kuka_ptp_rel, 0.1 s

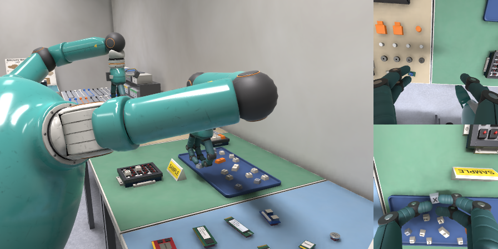R joints 116 84 -77 122 101 -86 -6, 443 -231 55, 0 -1 -100, 34 94 -1, 7, tips 0 -14 129, 12 12 132, -12 7 129. L joints 130 75 -73 108 -69 99 -49, 473 186 171, 0 0 -100, -41 -91 0, 97, tips 0 58 145, 12 -57 146, -12 -57 147. Torso joints 343. Base. Camera -238 -799 417, 71 65 -26, 67 -74 -3

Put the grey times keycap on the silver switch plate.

R: PTP_REL {A1 1.01, A2 -3.42, A3 0.19, A4 1.61, A5 -0.14, A6 -0.18, A7 6.97}
R: GRIP(0.0)
L: GRIP(97.8)
